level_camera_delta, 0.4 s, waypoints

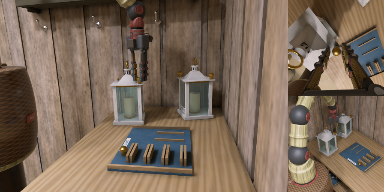R -27 139 1003, 0 100 -1, 78 0 -63, 34. Base. Camera 365, -1 22 97, 100 4 0

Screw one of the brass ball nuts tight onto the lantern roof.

R500499500500401500500 B500500500
